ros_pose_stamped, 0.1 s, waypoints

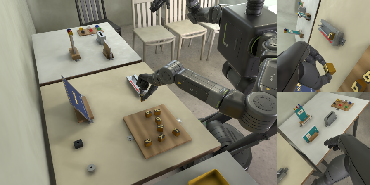R 365 -381 290, 40 63 -66, 68 -69 -25, 96, tips 15 -12 123, 21 106 124, 4 106 125, -13 107 122, -28 104 102. L 548 156 88, 48 4 -87, -8 100 1, 11, tips 15 -29 124, 15 -64 125, 6 -45 63, -10 -43 56, -22 -42 51. Base. Camera 665 871 694, -11 -77 -63, -99 14 0
right_pose: {position: {x: 0.3654, y: -0.3809, z: 0.2902}, orientation: {x: -0.861, y: -0.298, z: -0.324, w: 0.257}}
right_gripper: {position: 0.0960}
right_thumb: {thumb_x: 0.0150, thumb_y: -0.0120, thumb_z: 0.1231}
right_index: {index_x: 0.0211, index_y: 0.1056, index_z: 0.1242}
right_middle: {middle_x: 0.0040, middle_y: 0.1063, middle_z: 0.1253}
right_ring: {ring_x: -0.0125, ring_y: 0.1067, ring_z: 0.1216}
right_little: {little_x: -0.0282, little_y: 0.1044, little_z: 0.1022}
left_pose: {position: {x: 0.5483, y: 0.1559, z: 0.0881}, orientation: {x: -0.036, y: 0.967, z: 0.012, w: 0.250}}
left_gripper: {position: 0.0107}
left_thumb: {thumb_x: 0.0150, thumb_y: -0.0288, thumb_z: 0.1239}
left_index: {index_x: 0.0151, index_y: -0.0643, index_z: 0.1250}
left_middle: {middle_x: 0.0065, middle_y: -0.0447, middle_z: 0.0630}
left_ring: {ring_x: -0.0100, ring_y: -0.0433, ring_z: 0.0559}
left_little: {little_x: -0.0219, little_y: -0.0420, little_z: 0.0510}
base: {forward: 0.0000, left: 0.0000, turn_left: 0.000}

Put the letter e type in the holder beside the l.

right_pose: {position: {x: 0.3651, y: -0.3812, z: 0.2902}, orientation: {x: -0.861, y: -0.298, z: -0.324, w: 0.256}}
left_pose: {position: {x: 0.5466, y: 0.1297, z: 0.0876}, orientation: {x: -0.149, y: 0.956, z: 0.044, w: 0.247}}
left_gripper: {position: 0.0000}
left_thumb: {thumb_x: 0.0157, thumb_y: -0.0388, thumb_z: 0.1213}
left_index: {index_x: 0.0171, index_y: -0.0532, index_z: 0.1226}
left_middle: {middle_x: 0.0064, middle_y: -0.0443, middle_z: 0.0630}
left_ring: {ring_x: -0.0103, ring_y: -0.0427, ring_z: 0.0561}
left_little: {little_x: -0.0215, little_y: -0.0420, little_z: 0.0512}
base: {forward: -0.0001, left: 0.0005, turn_left: 0.000}
